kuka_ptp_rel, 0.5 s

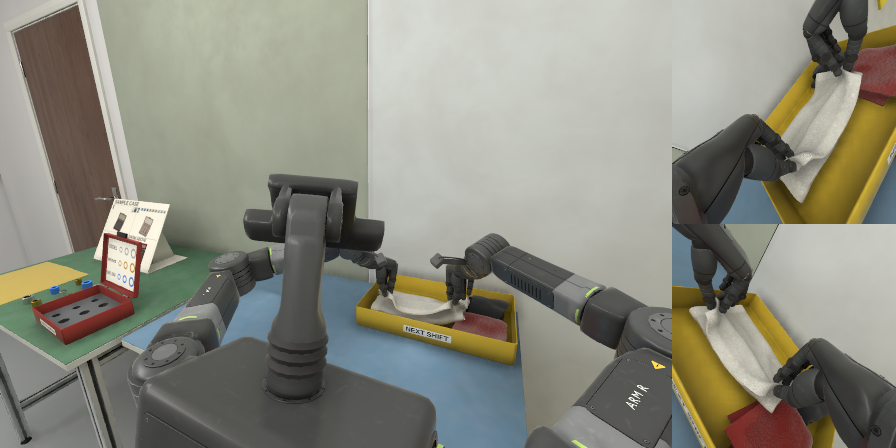R joints 117 35 -91 86 78 -55 30, 677 -100 94, 13 7 -99, 88 45 15, 2, tips 13 34 126, 22 50 126, 4 52 126, -13 47 122, -27 49 109. L joints 109 33 -82 86 71 -59 30, 676 83 78, 14 -7 -99, -87 46 -15, 3, tips 16 -33 127, 21 -51 126, 4 -52 126, -12 -47 122, -27 -49 109. Torso joints 123. Base. Camera -133 -176 523, 85 45 -27, 46 -89 -3

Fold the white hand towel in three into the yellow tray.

R: PTP_REL {A1 0.05, A2 0.29, A3 0.04, A4 0.56, A5 -0.19, A6 -0.14, A7 0.04}
R: GRIP(0.0)
L: PTP_REL {A1 0.02, A2 -0.05, A3 0.10, A4 -0.26, A5 0.57, A6 -0.30, A7 -0.71}
L: GRIP(0.0)
